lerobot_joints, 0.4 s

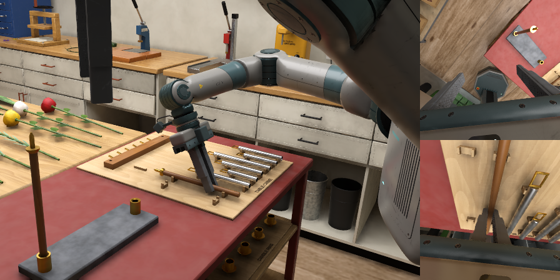R joints 91 55 -98 102 -66 91 -109, 490 -301 26, -41 20 -89, -43 -90 0, 12. L joints 133 27 -106 72 -56 106 -111, 620 205 418, 0 0 -100, 42 -91 0, 128. Torso joints 669. Base. Camera 431 755 550, 6 -94 -35, -100 -8 5
{"right_j1.pos": 90.7, "right_j2.pos": 55.4, "right_j3.pos": -98.0, "right_j4.pos": 102.5, "right_j5.pos": -65.7, "right_j6.pos": 90.9, "right_j7.pos": -108.6, "right_grip.pos": 10, "left_j1.pos": 132.8, "left_j2.pos": 27.3, "left_j3.pos": -106.0, "left_j4.pos": 71.6, "left_j5.pos": -55.6, "left_j6.pos": 106.1, "left_j7.pos": -111.1, "left_grip.pos": 100, "t1.pos": 669.4, "forward.pos": 0.0, "left.pos": 0.0, "turn_left.pos": 0.0}

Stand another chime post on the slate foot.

{"right_j1.pos": 96.8, "right_j2.pos": 55.2, "right_j3.pos": -96.9, "right_j4.pos": 103.8, "right_j5.pos": -62.6, "right_j6.pos": 94.7, "right_j7.pos": -105.4, "right_grip.pos": 0, "left_j1.pos": 132.7, "left_j2.pos": 27.4, "left_j3.pos": -106.0, "left_j4.pos": 71.8, "left_j5.pos": -55.6, "left_j6.pos": 106.0, "left_j7.pos": -111.1, "left_grip.pos": 100, "t1.pos": 670.5, "forward.pos": 0.0, "left.pos": 0.0, "turn_left.pos": 0.0}
